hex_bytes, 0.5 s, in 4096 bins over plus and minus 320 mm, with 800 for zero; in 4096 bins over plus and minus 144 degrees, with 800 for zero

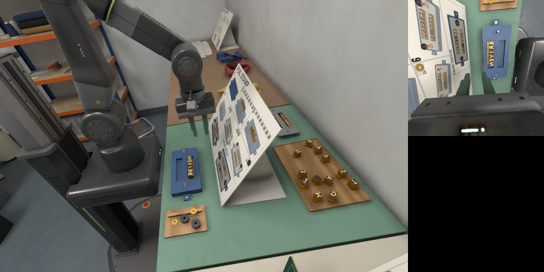R -66 389 510, 1 100 0, -99 1 -12, 26. Base. Camera 541, -9 62 78, 99 14 0

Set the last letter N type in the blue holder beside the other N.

85C5C85067FC8037E6C33800800800
